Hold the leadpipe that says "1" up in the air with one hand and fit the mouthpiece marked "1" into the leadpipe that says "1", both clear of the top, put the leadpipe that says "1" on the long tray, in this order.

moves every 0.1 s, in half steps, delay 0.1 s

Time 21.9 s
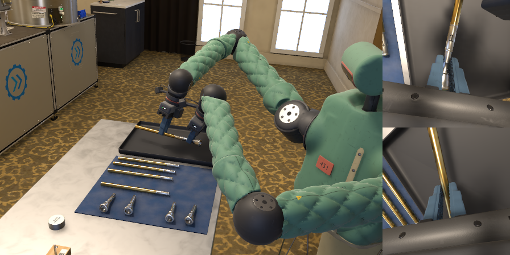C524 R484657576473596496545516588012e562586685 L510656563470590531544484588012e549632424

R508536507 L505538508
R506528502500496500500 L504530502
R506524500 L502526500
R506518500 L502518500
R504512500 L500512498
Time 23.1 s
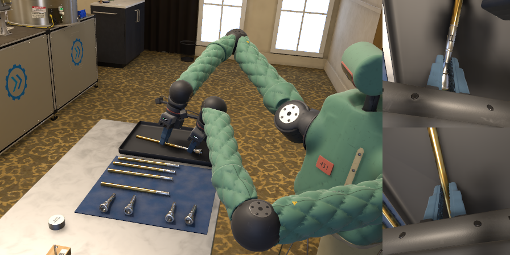C524 R485667578473596496543516589012e562586686 L511666565470590531543484589019e548637426

R502494500500498500538
R502490498 L504492498
R504486498 L506484498
R502478500 L506472494
R504464500 L509456489
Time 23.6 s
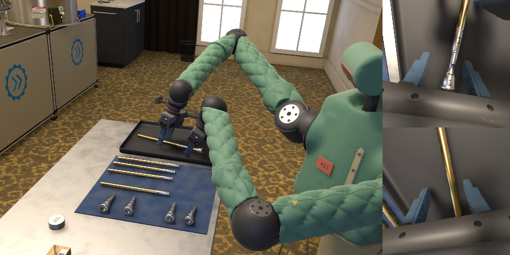C524 R485666578474596496543516589055e563585686 L511665565469590531543484589055e548637425

R504454500 L509442481
R502442498 L506430464
R498432500e502506502 L500424448
R496428500e498508500 L495430433
R494428500 L491434431
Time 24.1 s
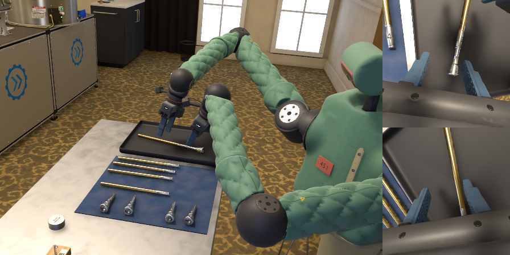C524 R485654578473596496543516589055e566584686 L512651557469590531543484589055e550630420

R494434502 L491442433
R494448502 L494454445
R496462502 L497464460
R498474500 L498474474
R500484500 L499486488
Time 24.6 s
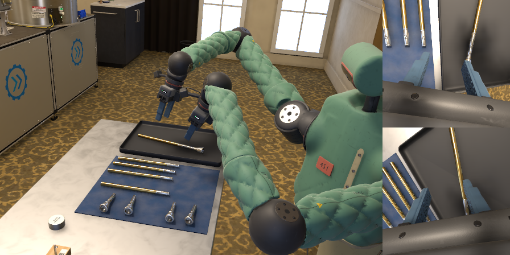C524 R483640578473596496543516589055e566584686 L510638542469590531543484589055e555625409

hold
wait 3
L504496498
hold
hold
R504498498
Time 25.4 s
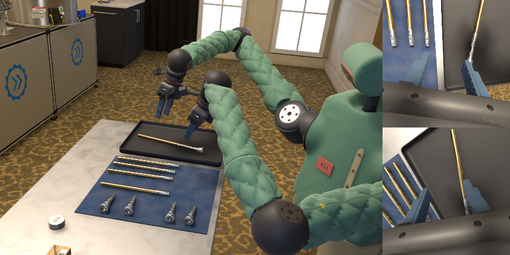C524 R482638578474596496543516589055e566584686 L509636541469590531543484589055e556624408

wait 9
R504496500
hold
hold
hold
hold
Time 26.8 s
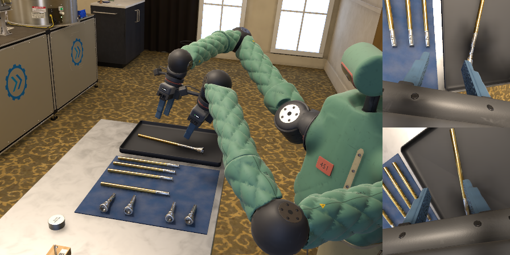C524 R483638578474596496543516589055e566584686 L509636541469590531543484589055e556624408

hold
hold
hold
hold
hold
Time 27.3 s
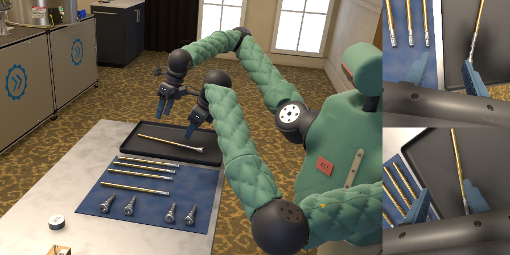C524 R483638578473596496543516589055e566584686 L509636541469590531543484589055e556624408

done
